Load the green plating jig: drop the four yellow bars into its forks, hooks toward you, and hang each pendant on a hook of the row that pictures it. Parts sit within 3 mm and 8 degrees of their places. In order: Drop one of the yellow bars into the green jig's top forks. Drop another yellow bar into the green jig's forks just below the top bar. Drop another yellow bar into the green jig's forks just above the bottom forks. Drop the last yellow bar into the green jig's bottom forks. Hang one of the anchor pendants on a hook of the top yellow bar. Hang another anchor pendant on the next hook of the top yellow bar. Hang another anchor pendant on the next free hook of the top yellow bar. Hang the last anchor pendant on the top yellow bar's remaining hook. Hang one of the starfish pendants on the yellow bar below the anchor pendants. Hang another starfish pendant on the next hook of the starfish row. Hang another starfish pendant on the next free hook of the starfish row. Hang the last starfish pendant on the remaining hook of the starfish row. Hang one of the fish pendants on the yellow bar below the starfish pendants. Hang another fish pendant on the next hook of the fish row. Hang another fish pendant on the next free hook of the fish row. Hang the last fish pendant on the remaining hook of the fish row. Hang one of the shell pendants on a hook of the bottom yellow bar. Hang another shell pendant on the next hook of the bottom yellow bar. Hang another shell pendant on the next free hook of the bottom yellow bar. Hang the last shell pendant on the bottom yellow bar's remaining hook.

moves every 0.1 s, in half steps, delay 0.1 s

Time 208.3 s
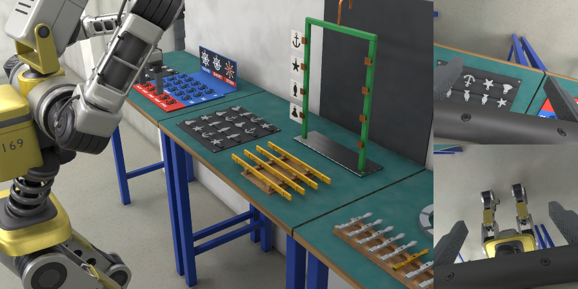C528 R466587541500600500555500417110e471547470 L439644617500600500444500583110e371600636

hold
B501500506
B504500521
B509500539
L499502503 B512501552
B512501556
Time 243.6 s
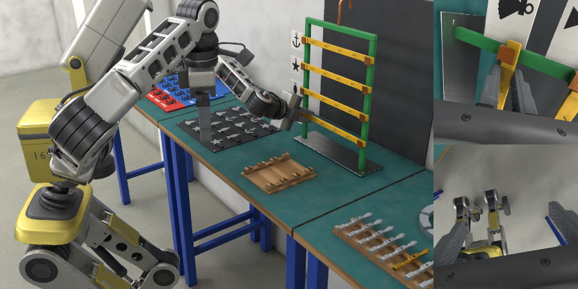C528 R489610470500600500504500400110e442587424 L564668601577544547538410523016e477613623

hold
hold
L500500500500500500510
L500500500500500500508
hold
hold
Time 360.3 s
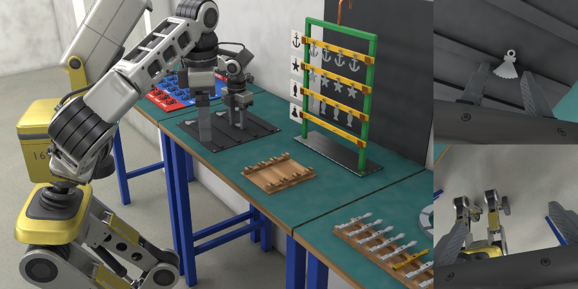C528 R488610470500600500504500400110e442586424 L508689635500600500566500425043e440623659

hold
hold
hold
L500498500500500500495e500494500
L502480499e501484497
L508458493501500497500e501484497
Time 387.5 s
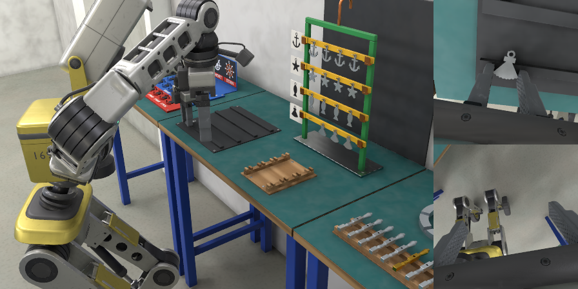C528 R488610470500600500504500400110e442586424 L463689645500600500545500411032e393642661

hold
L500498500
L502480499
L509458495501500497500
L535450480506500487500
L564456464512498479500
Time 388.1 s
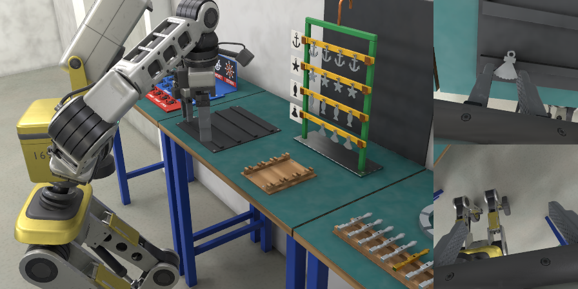C528 R488610470500600500504500400110e442586424 L466682643504600502545500411032e396640662

L583472451516498473500
L591484446517498469500
L595492443516498467500
L595492444516498467500
L595492444518498466500e596448491
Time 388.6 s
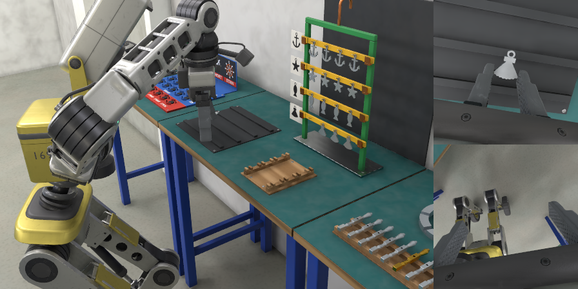C528 R488610470500600500504500400110e442586424 L488677630527595516547501412032e412631664

L595492444518498466500
L595490444518498466500
L595492443518498466500
L595488443518498466500
L595488443516498467500e605478437
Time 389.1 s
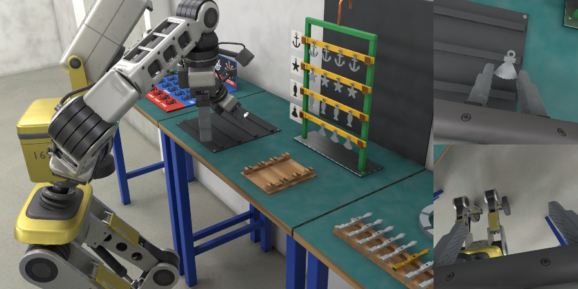C528 R488610470500600500504500400110e442586424 L513675615553578532549502413032e441619658

L593488443516498467500e597482431
L593488443518500466500
L593488443518500466500
L591488446519498468500
L588488449517498469500
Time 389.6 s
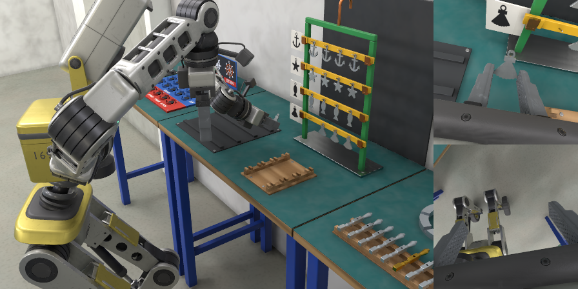C528 R488610470500600500504500400110e442586424 L538672600573553543551500414032e467616639

L583492457516498471500
L566498476513498481500
L546504493507500489500
L524504502
hold
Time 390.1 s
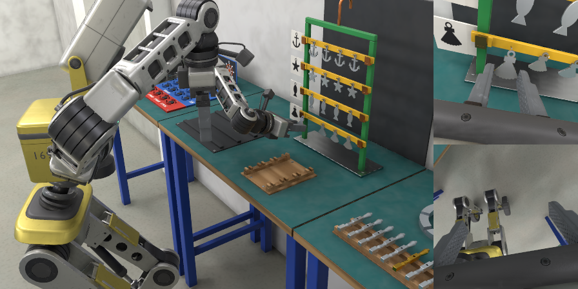C528 R489610470500600500504500400110e442586424 L555671592580534549552500415032e479621622

hold
hold
L508502506
L516506509499498498500e503500495
L518508511
L516508509
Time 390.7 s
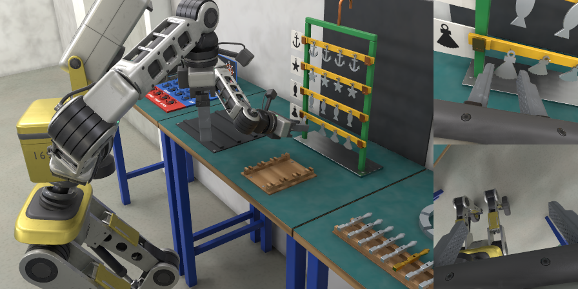C528 R488610470500600500504500400110e442586424 L557672593580534549552499415032e479621621

L513508508503500495500
L511506509507500489500
L511506507510502486500
L510504505509502484500
L508504506508500487500
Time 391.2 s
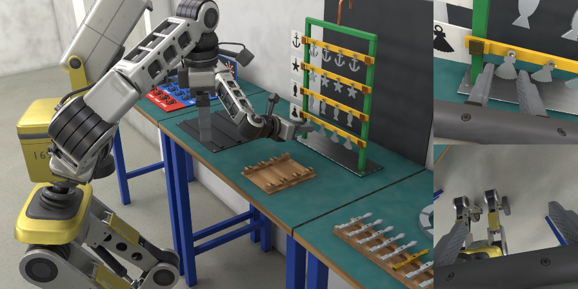C528 R488610470500600500504500400110e442586424 L561673595582527550552499415032e480624620

L508504504507500489500
hold
L500500500501500497500
hold
L500500500
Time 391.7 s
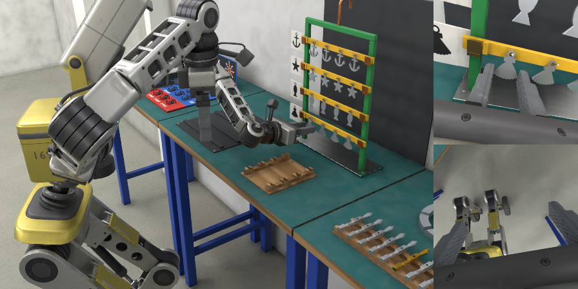C528 R488610470500600500504500400110e442586424 L563674596584517551552499415032e481626618

L500500500500500500510
L500500500500500500509
hold
hold
L497500499
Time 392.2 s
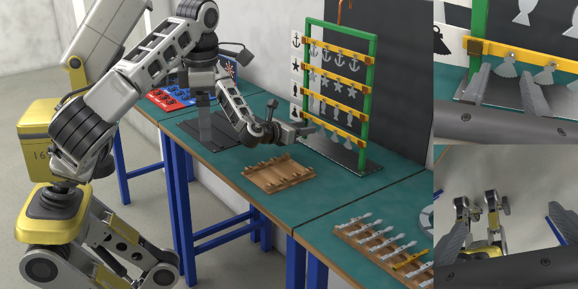C528 R488610470500600500504500400110e442586424 L562674596584517551552499415041e481626618

L487498492
L471494484
L457488474500500500503
L444484466500498500510
L435480459e502482493
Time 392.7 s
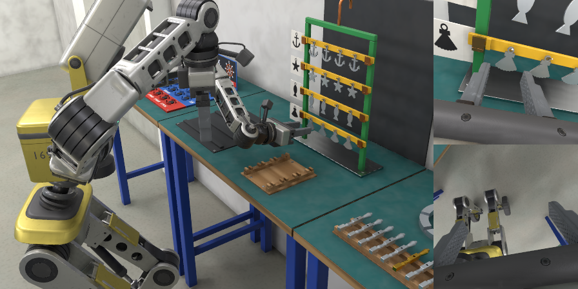C528 R488610470500600500504500400110e442586424 L557673593584517551552499414044e481625619

L430476456500500500506e504482486
L433474459e504486486
L439476464500500500503e504488486
L454480471
L468488481
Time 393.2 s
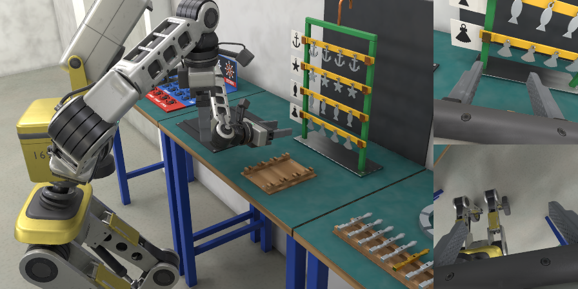C528 R489610470500600500504500400110e442586424 L539667582584517551552499414060e482621616

L484494491
hold
hold
hold
hold
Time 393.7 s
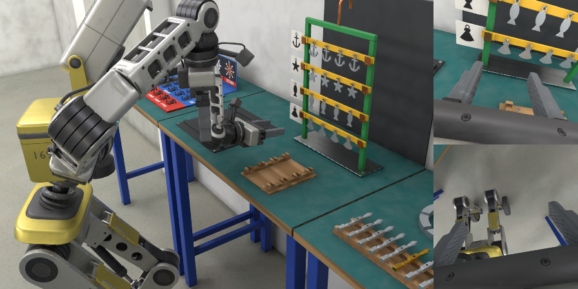C528 R488610470500600500504500400110e442586424 L535665579584517551552499415060e482621614

hold
hold
hold
hold
hold
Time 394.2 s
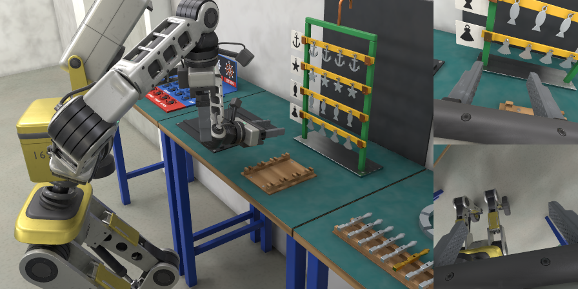C528 R488610470500600500504500400110e442586424 L535665579584517551552499415060e482621614

done
